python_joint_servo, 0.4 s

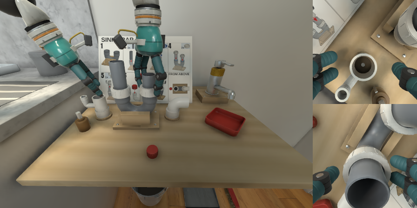R joints 94 24 -72 70 -93 89 -149, 510 25 133, 0 2 -100, 83 56 1, 63, tips 0 -41 145, 12 39 146, -12 39 146. L joints 71 66 -62 96 -90 62 -101, 537 204 117, 23 -34 -91, -82 -57 1, 68, tips 0 43 145, 12 -42 146, -12 -42 146. Torso joints 478. Base. Head 1 31. Camera 198 1 256, 86 1 -51, 1 -100 0
right.servo_j([1.641, 0.414, -1.251, 1.219, -1.629, 1.547, -2.603])
right.gripper.move(0.063)
right.move_thumb(0.000, -0.041, 0.145)
right.move_index(0.012, 0.039, 0.146)
right.move_middle(-0.012, 0.039, 0.146)
left.servo_j([1.235, 1.152, -1.077, 1.682, -1.574, 1.085, -1.769])
left.gripper.move(0.068)
left.move_thumb(0.000, 0.043, 0.145)
left.move_index(0.012, -0.042, 0.146)
left.move_middle(-0.012, -0.042, 0.146)
torso.move(0.478)
base.move(0.000, 0.000, 0.000)
head.move(0.009, 0.535)

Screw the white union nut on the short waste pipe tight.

right.servo_j([1.648, 0.408, -1.261, 1.215, -1.632, 1.553, -2.714])
right.gripper.move(0.058)
right.move_thumb(0.000, -0.037, 0.145)
right.move_index(0.012, 0.035, 0.146)
right.move_middle(-0.012, 0.035, 0.146)
left.move_index(0.012, -0.041, 0.147)
head.move(0.008, 0.535)
